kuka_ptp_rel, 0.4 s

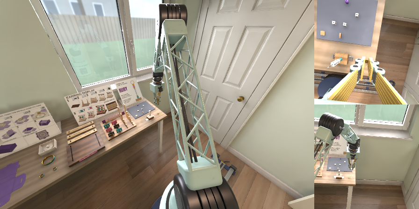R joints 29 45 95 0 38 -30, 754 -408 124, 1 -1 -100, 1 -100 1, 10. Torso joints 146. Base. Camera 48 156 790, 62 -50 -60, -62 -78 0

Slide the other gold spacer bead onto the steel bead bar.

PTP_REL {A1 -4.14, A2 -5.35, A3 6.34, A4 0.01, A5 -0.97, A6 4.13}
GRIP(0.0)
